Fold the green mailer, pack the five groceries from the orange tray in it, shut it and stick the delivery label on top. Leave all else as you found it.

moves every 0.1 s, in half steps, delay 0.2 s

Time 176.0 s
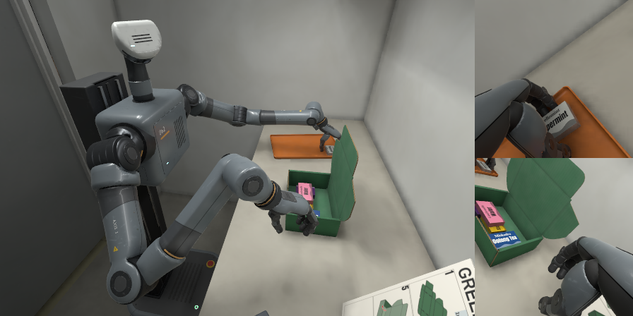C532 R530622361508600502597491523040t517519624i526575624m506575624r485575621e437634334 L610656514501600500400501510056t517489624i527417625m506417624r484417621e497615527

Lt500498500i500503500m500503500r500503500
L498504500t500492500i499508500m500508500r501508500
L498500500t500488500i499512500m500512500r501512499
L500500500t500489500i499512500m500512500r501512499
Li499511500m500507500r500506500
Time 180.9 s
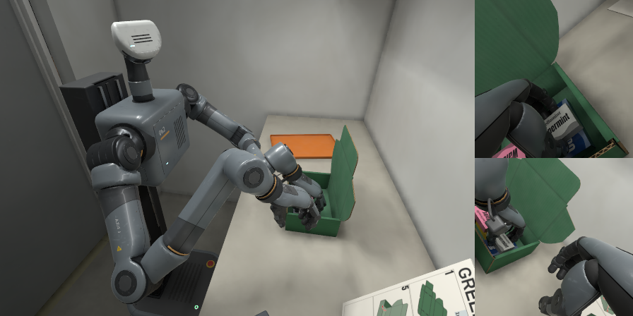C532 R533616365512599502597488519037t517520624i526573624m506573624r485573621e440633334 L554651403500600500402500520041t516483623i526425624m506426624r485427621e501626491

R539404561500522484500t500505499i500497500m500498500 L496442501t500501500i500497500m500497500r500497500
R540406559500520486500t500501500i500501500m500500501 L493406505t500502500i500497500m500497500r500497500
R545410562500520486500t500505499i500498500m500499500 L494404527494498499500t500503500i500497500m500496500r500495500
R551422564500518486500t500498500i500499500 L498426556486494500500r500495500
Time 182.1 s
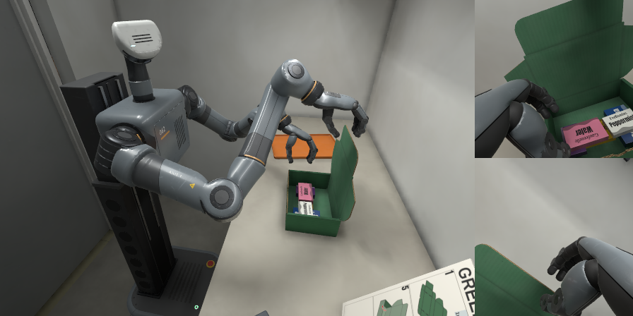C532 R575579409535593493592464483032t517523623i526571624m506571624r485572621e489599359 L554623444503593463400505505051t517487623i527420624m506420624r484419621e486632521

R509556505500500498500 L528470581470488499500
R506550503 L550460558467488501500
R504534503 L575452536464486501500
L590446518464484501500
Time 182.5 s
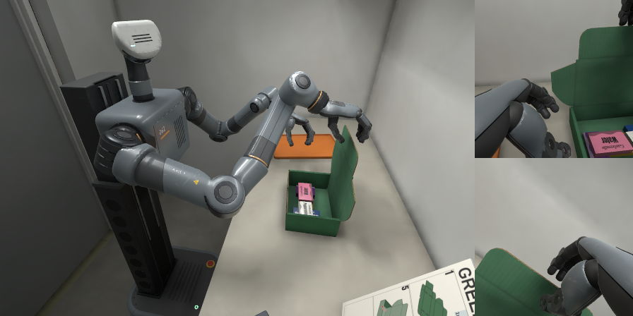C532 R580588414537593493591463482032t517523623i526571624m506571624r485572621e490601364 L559616464507581442400505495051t517487623i527420624m506420624r484419621e472637529

L597442511464484501500
L590446506466486499500
L556464502478492499500
L518488499492496499500
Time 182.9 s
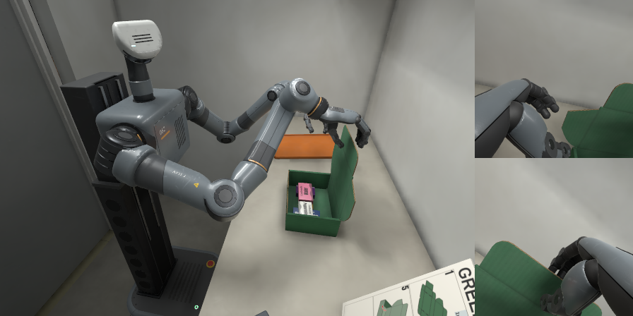C532 R581591414537593493591462482032t517523623i526571624m506571624r485572621e489604364 L579604468513563423401501484051t517487623i527420624m506420624r484419621e481635523

hold
hold
hold
hold
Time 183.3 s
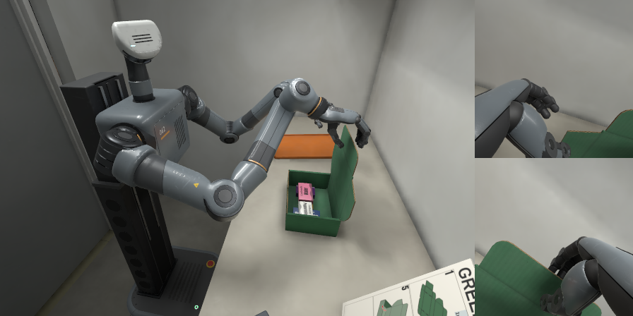C532 R581591414537593493591463482032t517523623i526571624m506571624r485572621e489604364 L584601468515557419402500481051t517487623i527420624m506420624r484419621e485633519

hold
L498502498
hold
hold
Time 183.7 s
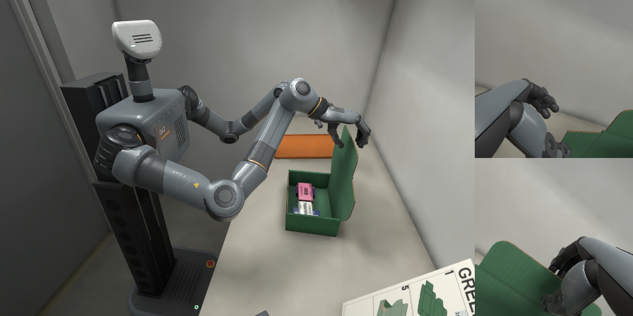C532 R581591414537593493591463482032t517523623i526571624m506571624r485572621e489604364 L584601468516557420402500481051t517487623i527420624m506420624r484419621e485634519

hold
Rt500504500i500496500m500495500r500495500 Lt500495500i500505500m500505500r500505500
hold
Ri500496500m500495500r500495500 L500498500t500495500i500505500m500505500r500505500
Rt500503500i500496500m500495500r500495500 Lt500496500i500504500m500505500r500505500
Ri500496500m500495500r500495500 Lt500496500i500504500m500505500r500505500
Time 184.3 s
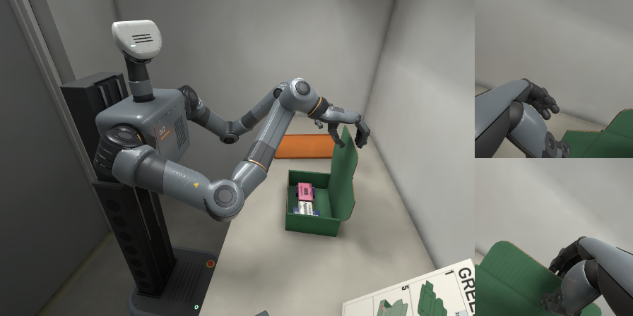C532 R581591414537593493591463482027t517525623i525568624m506568624r486568621e489604364 L584601468516557420402500481044t517484623i526424624m506423624r485423621e485634519

Rt500503500i500496500m500495500r500495500 L500500500
Rt500503500i500496500m500495500r500495500 Li500501500m500501500
Rt500503500i500496500m500495500r500495500 Lt500491498i500505499m500502499
Rt500503500i500496500m500495500r500495500 Lt500499500i500499500m500501500
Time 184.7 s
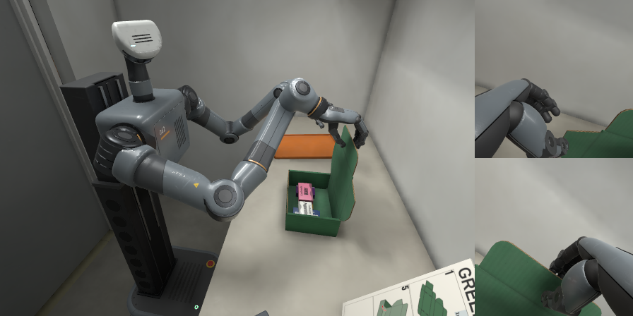C532 R581591414537593493591463482019t517528623i525563624m506562624r486562621e489604364 L584601468516557420402500481035t517479624i526428624m506429624r485428621e485634519

Rt500503500i500496500m500495500r500495500 Lt500494499i500503500m500502500
Rt500504500i500496500m500495500r500495500 Lt500503501i500498501m500499501
Rt500504500i500495500m500495500r500495500
Rt500504500i500495500
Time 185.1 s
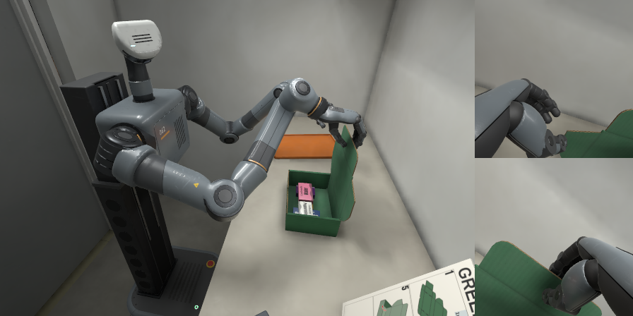C532 R581591414537593493591463482010t517531623i525559625m506556625r487556621e489604364 L584601468516557420402500481029t517475623i526430624m506430624r485429621e485634519

Rt500499500i500495500r500499500
Rt501512497i500495498m500497498r500497499
Rt503524490i499489494m500493496r500495498
Rt504534483i499484491m500490494r501494497
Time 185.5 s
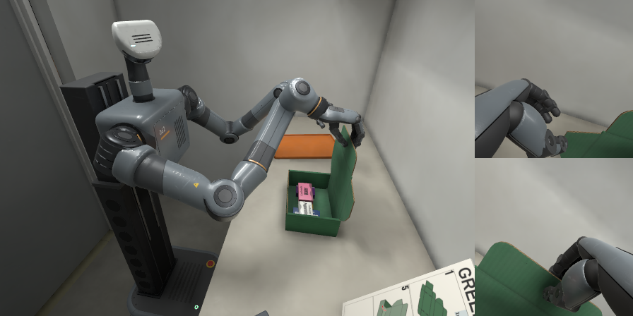C532 R581591414537593493591463482003t517534624i524553625m506552625r487553622e489604364 L584601468516557420402500481032t517477624i526429625m506429625r485429621e485634519

Rt504532484r501493497
Ri499484492m500489494
hold
R500498500
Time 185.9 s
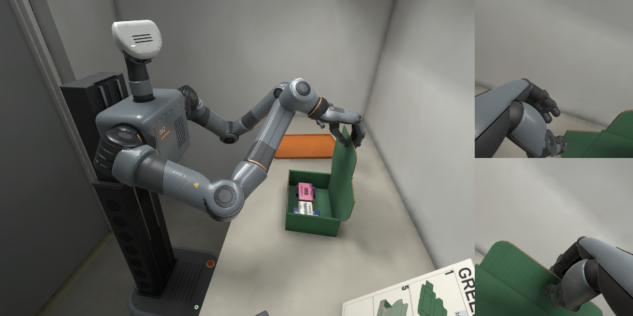C532 R581591414536593493591463482000t517538622i524551623m506551624r487553621e489604364 L584601467516557420402500481032t517477624i526429625m506429625r485429621e485634519

hold
hold
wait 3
R490500502498500488500
R475502506495500469500
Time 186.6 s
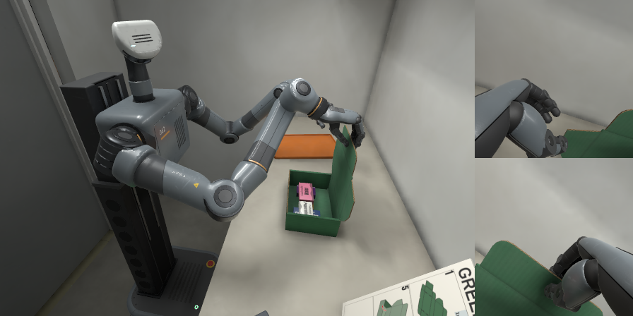C532 R581591414536593493591463482000t517538622i524551623m506551624r487552621e489604364 L584601467516557420402500481032t517477624i526429625m506429625r485429621e485634519

R460506508492498458500
R454510511492498456500
R456514510492500458500e465538464
R458518510492500456500e463532464
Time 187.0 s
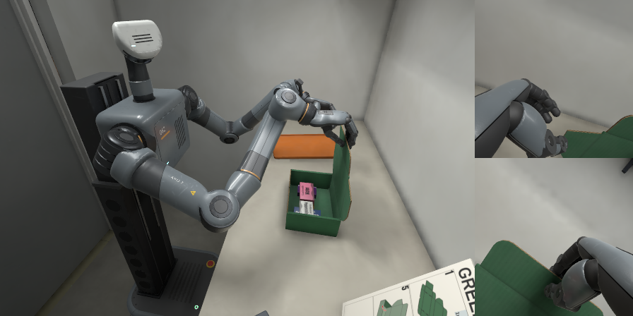C532 R576591415554584490582445485000t517538622i524552624m506551624r487552621e485610359 L584601468516557420402500481032t517477624i526429625m506429625r485429621e485634519

R462524508492500456500e462532468
R469530505491500454500e464532472
R477540503491502452500e467528477
R486550502491502452500t505529486i499482491m500488494r501492496
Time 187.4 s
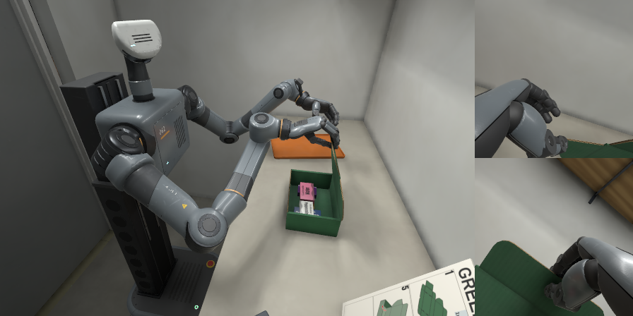C532 R568593417578561486560421489000t517538622i524552624m506551624r487552621e477618351 L584601468516557419402500481032t517477624i526429625m506429625r485429621e485633519

R494560499491500454500
R502566498492500456500
R509566497494500461500
R515562496493500465500r500494497
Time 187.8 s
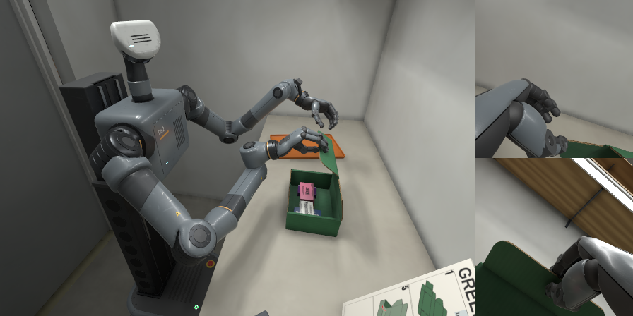C532 R562598418594528483528404495000t517539622i524552624m506552625r487552621e471622347 L583601468516557420402501481032t517477624i526429625m506429625r485429621e485634519

R517548496496500473500t506531485i499485493r500495498
R513530496
hold
R509518497501500506500
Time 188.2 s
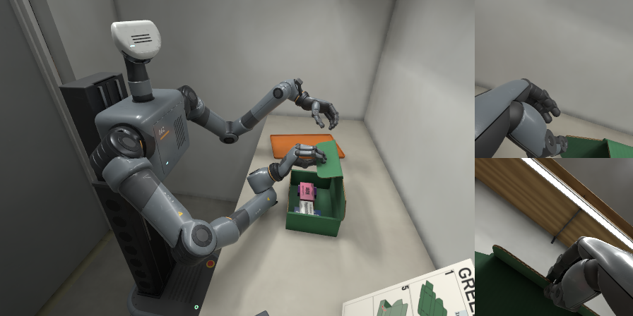C532 R564607418598499482499400500000t517537623i524551623m506552624r487551620e471624350 L584601468516557420402500481032t517477624i526429625m506429625r485429621e485634519

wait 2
Ri499484492m500486493
hold
L506504501
L508504501
hold
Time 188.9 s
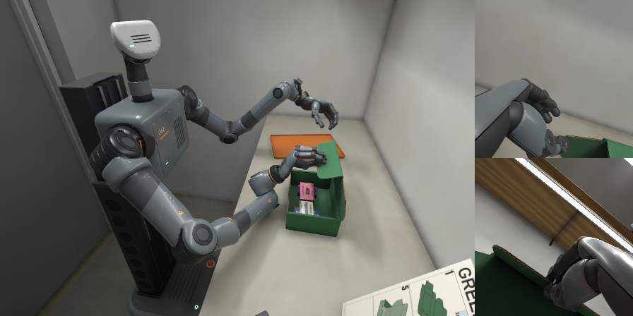C532 R563608418598497482497400501000t517537623i524551623m506553625r487551621e471624350 L583601468516557420402500481032t517477624i526429625m506429625r485429621e485634519

hold
R510498498502500514500t505527488i499487494m500488494r500496498e501492492
R515480496505500523500t502512496i500494498m500495498r500498499
R519470495508500529500t500499500i500501500m500501500r500501500
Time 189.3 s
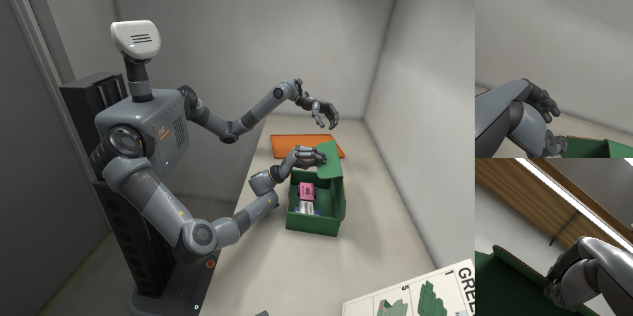C532 R563608418598497482497400501000t517537623i524551623m506553625r487551621e471624350 L584601468516557420402500481032t517477624i526429625m506429625r485429621e485634519

R517466496508500529500t500499500i500502500m500502501r500502500
R502464500506500527500t500499499i500502500m500503500r500502500 L500500500
R484468502505500521500t500498500i500502500m500503500r500503500
R462476498506500515500t500496500i500505500m500505500r500505500
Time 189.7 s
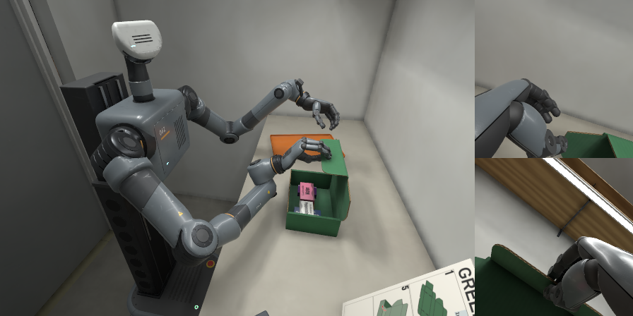C532 R566602417597516482515401497001t517535623i524553624m506553625r487552621e471623348 L585601468516557420402500481032t517477624i526429625m506429625r485429621e485634519

R445480490512498514500t500491500i501513500m500512500r499511500e477508480
R435486462527494522500t500488501i502518500m500513500r499516500e457512463
R435496434544490531500t500491501i501513501m500512500e431518447
R436500417551488534500i501506501e416516441
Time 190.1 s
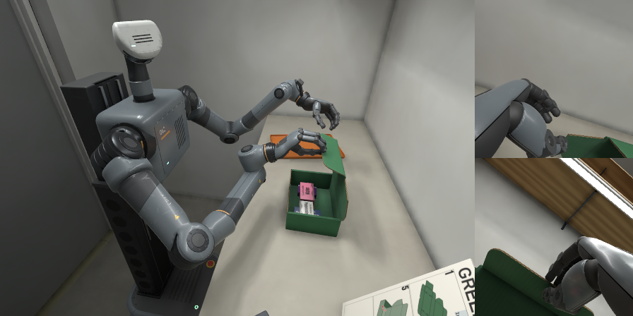C532 R557596416594532487531406489017t517529623i525562624m506562625r486561621e465624343 L585601468516557419402500481032t517477624i526429625m506429625r485429621e485633519

R438500414553488534500e408508439
R452502416551488534500e405498443
R470502417551488534500e409490450
R505504414549488534500e429482459
